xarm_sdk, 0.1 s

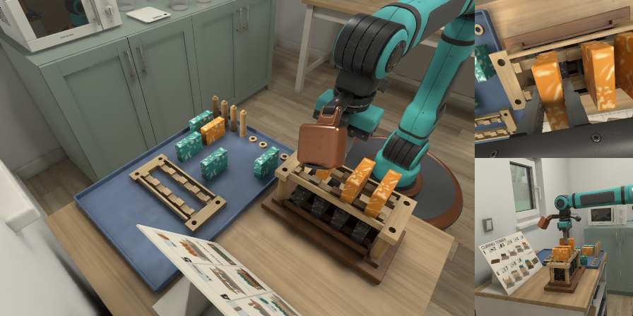R 701 -40 1024, 0 -1 -100, -7 100 -1, 25. Camera 1153 128 1436, -50 -51 -70, -71 71 -1
arm.set_servo_cartesian([700.5, -39.7, 1024.4, -179.4, 0.0, -176.2])
arm.set_gripper_position(190)

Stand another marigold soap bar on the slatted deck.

arm.set_servo_cartesian([701.8, -24.8, 1019.3, -179.9, 0.0, -176.2])
arm.set_gripper_position(4)
